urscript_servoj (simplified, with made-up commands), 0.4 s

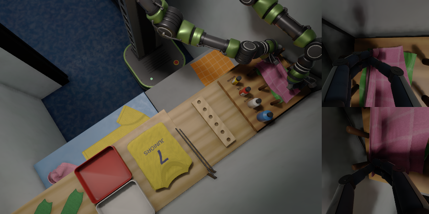R joints -33 35 60 66 -46 96, 646 281 397, 30 53 -79, 0 -83 -56, 0, tips 0 -10 144, 12 2 146, -12 2 145. L joints 7 49 47 31 -79 68, 827 272 390, 44 20 -88, -4 -97 -24, 0, tips 0 -8 140, 12 -21 146, -12 -18 145. Torso joints 809. Base. Camera 700 -405 1376, -16 10 -98, 57 82 0
right: servoj([-0.5790, 0.6102, 1.0430, 1.1442, -0.8112, 1.6670])
right: rq_move(255)
right: set_thumb([0.000, -0.010, 0.144])
right: set_index([0.012, 0.002, 0.146])
right: set_middle([-0.012, 0.002, 0.145])
left: servoj([0.1141, 0.8498, 0.8122, 0.5373, -1.3872, 1.1823])
left: rq_move(255)
left: set_thumb([0.000, -0.008, 0.140])
left: set_index([0.012, -0.021, 0.146])
left: set_middle([-0.012, -0.018, 0.145])
set_torso([0.809])
set_base([0.000, 0.000, 0.0000])

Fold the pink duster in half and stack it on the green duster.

right: servoj([-0.5831, 0.6142, 1.0267, 1.1540, -0.8019, 1.6513])
right: set_thumb([0.000, 0.008, 0.135])
right: set_index([0.012, -0.013, 0.138])
right: set_middle([-0.012, -0.012, 0.138])
left: servoj([0.1157, 0.8538, 0.7972, 0.5308, -1.3806, 1.1749])
left: set_thumb([0.000, -0.017, 0.134])
left: set_index([0.012, -0.007, 0.141])
left: set_middle([-0.012, -0.007, 0.141])
set_base([0.000, 0.000, 0.0001])
